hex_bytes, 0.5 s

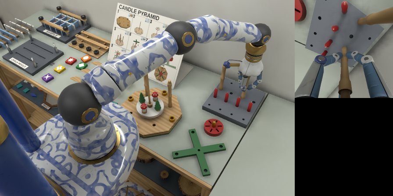R 343 788 785, 0 100 0, 60 0 80, 12, tips 0 -12 146, 12 7 146, -13 7 146. Base. Camera 879, -6 72 69, 100 8 0

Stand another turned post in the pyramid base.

806800717800800800FF58008008007FA7FA7F380C7F97FF800800800
